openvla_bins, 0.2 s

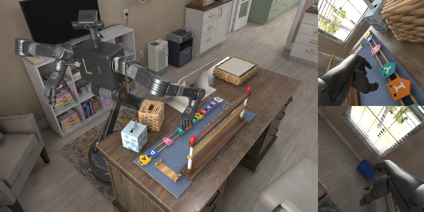R -504 -46 1179, 1 78 62, -43 57 -70, 96, tips 15 -12 123, 21 106 124, 4 106 125, -13 107 122, -28 104 102. L 173 128 1421, 12 84 53, 69 -45 56, 31, tips 15 -15 125, 15 -78 125, 6 -43 74, -10 -40 66, -21 -39 59. Base. Camera 1838, -1 -78 -62

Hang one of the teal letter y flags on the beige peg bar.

128 128 128 128 128 128 255 128 128 128 128 128 128 128 128 128 128 128 128 128 128 128 114 128 140 149 115 145 83 128 128 128 128 128 128 128 128 128 128 128 128 128 128 128 128 128 128
